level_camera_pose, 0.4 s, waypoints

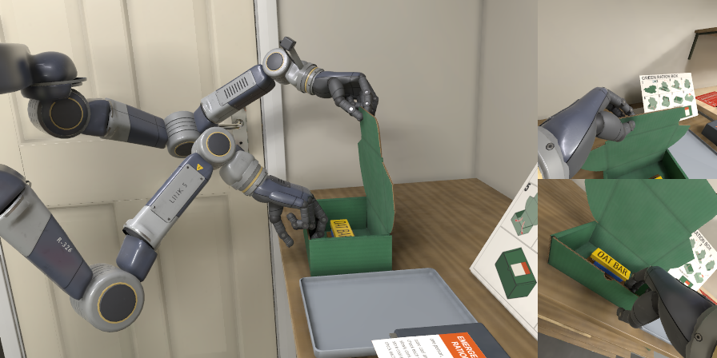R 38 369 896, 17 98 1, 98 -17 1, 31, tips 15 24 124, 24 70 125, 6 70 125, -10 40 66, -21 39 60. L 177 160 1006, 23 67 -70, -95 31 -2, 0, tips 16 -41 123, 24 -54 125, 3 -51 124, -10 -41 57, -21 -40 52. Base. Camera 1247, -2 27 96, 100 6 0
R509592474517598501598483501031t500500500i500500500m500500500r500500500l500500500 L544540502523567430405531498000t500500500i500500500m500500500r500500500l500500500 B500500500

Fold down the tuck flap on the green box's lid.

R509592474517598500598483501031i500499500r500500499 L539542502540559429417555499000t501472486i496514494m501514492r499498499l500499499
